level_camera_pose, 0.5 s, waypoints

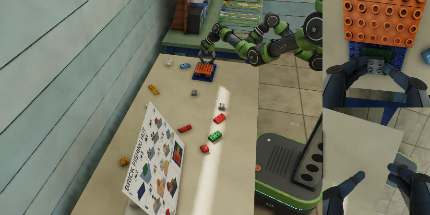R 502 861 1373, 0 100 0, 100 0 6, 45, tips 0 -31 145, 12 31 146, -12 31 146. L 255 949 1463, 3 100 -1, -96 3 28, 25, tips 0 20 143, 12 -22 146, -12 -23 146. Base. Camera 1724, -3 67 74, 100 4 0
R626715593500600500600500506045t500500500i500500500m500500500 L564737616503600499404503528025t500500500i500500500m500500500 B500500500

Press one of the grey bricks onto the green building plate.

R625715594500600500600500506045t500501500i500499500 L564737616503600498404504528031t500504500i500497500m500497500
